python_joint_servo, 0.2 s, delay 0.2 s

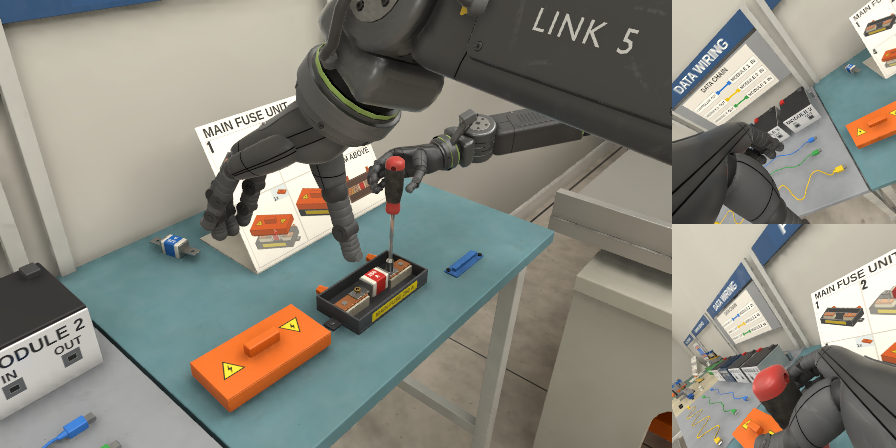R joints 26 53 -48 101 129 -18 1, 512 -112 221, -3 96 -27, 100 4 3, 50, tips 13 8 104, 17 70 105, 3 71 105, -11 71 102, -23 73 92. L joints 37 111 -23 128 94 -60 33, 398 376 425, 0 0 -100, -100 0 0, 81, tips 13 10 103, 18 -89 104, 3 -90 105, -11 -90 102, -24 -88 86. Torso joints 883. Base. Camera 201 678 648, 40 -76 -51, -89 -46 -1
right.servo_j([0.448, 0.917, -0.830, 1.763, 2.260, -0.309, 0.014])
right.gripper.move(0.050)
right.move_thumb(0.013, 0.008, 0.104)
right.move_index(0.017, 0.070, 0.105)
right.move_middle(0.003, 0.071, 0.105)
right.move_ring(-0.011, 0.071, 0.102)
right.move_little(-0.023, 0.073, 0.092)
left.servo_j([0.654, 1.937, -0.394, 2.236, 1.646, -1.051, 0.570])
left.gripper.move(0.081)
left.move_thumb(0.013, 0.010, 0.103)
left.move_index(0.018, -0.089, 0.104)
left.move_middle(0.003, -0.090, 0.105)
left.move_ring(-0.011, -0.090, 0.102)
left.move_little(-0.024, -0.088, 0.086)
torso.move(0.883)
base.move(0.000, 0.000, 0.000)

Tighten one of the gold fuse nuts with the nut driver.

right.servo_j([1.139, 0.988, -1.373, 1.808, 1.613, -0.669, 0.547])
right.move_little(-0.023, 0.072, 0.092)
left.servo_j([0.658, 1.940, -0.398, 2.237, 1.649, -1.049, 0.568])
